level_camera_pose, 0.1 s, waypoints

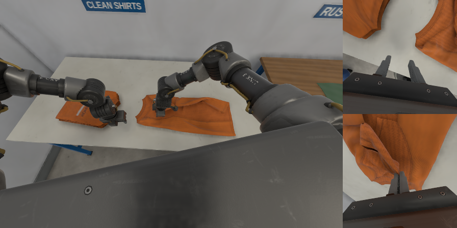R -87 692 388, -22 95 23, 7 25 -96, 3. L -291 624 282, -7 98 16, 99 5 10, 48. Base. Head -12 62. Camera 766, 0 88 47, 100 0 0
R478673347478595523507525404003 L427656320493598516599505510048 B500500500 E500500

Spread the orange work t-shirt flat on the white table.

R478673346476592531507534406000 L427656320493598516599505509048
